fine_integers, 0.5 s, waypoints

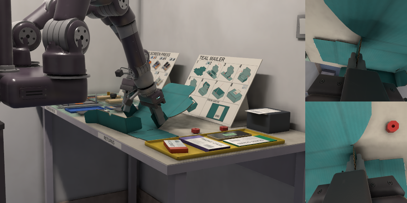R 499 -29 38, 44 3 -90, 3 -100 -2, 6. L 475 182 53, -30 0 -95, 2 -100 -1, 6. Base. Camera -415 -1303 352, 56 81 -15, 82 -57 1
49913,-2855,3806,-30321,-379,-7098,646,47464,18154,5314,-30984,-331,4778,630,0,0,0

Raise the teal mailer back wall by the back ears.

49894,-2970,3718,-30351,-400,-7201,2046,47476,18170,5328,-30980,-394,4724,34,13,-12,-2
